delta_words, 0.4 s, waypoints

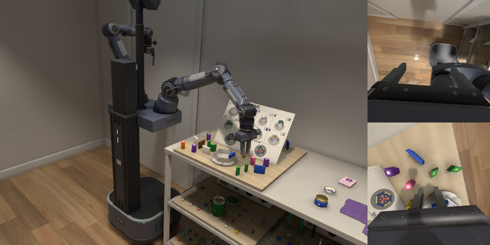R 349 667 1331, 7 100 -2, -85 5 -53, 26. L -265 376 2215, 0 100 0, 75 0 -66, 110. Base. Camera 776, 1 36 93, 100 -4 0

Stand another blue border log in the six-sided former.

R right 21 near 16 tipaway 3 cw 39 tipright 2 L right 0 tipaway 0 B500500500
